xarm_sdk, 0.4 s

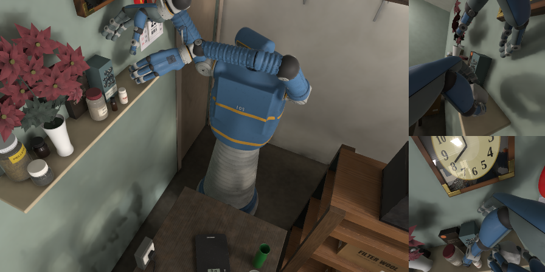R 591 -476 1907, 72 -23 -66, -31 -95 0, 154, tips 26 -17 196, 37 167 199, 7 168 200, -22 168 194. L 501 -459 1718, 8 -79 -60, -96 9 -25, 76, tips 27 -21 198, 37 -120 199, 6 -126 200, -22 -120 194. Camera 1495 299 2590, -63 -24 -74, -42 90 6
right.set_servo_cartesian([591.2, -475.7, 1907.1, -179.9, -48.8, -17.9])
right.set_gripper_position(850)
right.move_thumb(26.3, -17.3, 196.4)
right.move_index(37.1, 167.0, 198.5)
right.move_middle(7.0, 167.8, 199.6)
right.move_ring(-22.1, 168.4, 193.7)
left.set_servo_cartesian([501.3, -458.9, 1717.6, -157.8, -49.3, -112.7])
left.set_gripper_position(421)
left.move_thumb(27.4, -21.1, 198.0)
left.move_index(36.7, -119.8, 199.4)
left.move_middle(6.5, -126.4, 199.8)
left.move_ring(-22.2, -119.8, 194.2)

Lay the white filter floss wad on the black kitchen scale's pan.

right.set_servo_cartesian([591.0, -473.3, 1907.8, -180.1, -48.9, -17.8])
left.set_servo_cartesian([501.8, -455.5, 1718.6, -157.8, -49.3, -112.7])
left.set_gripper_position(336)
left.move_thumb(26.5, -31.2, 197.8)
left.move_index(36.7, -116.8, 199.4)
left.move_middle(7.1, -120.8, 198.9)
left.move_ring(-22.4, -117.9, 193.8)
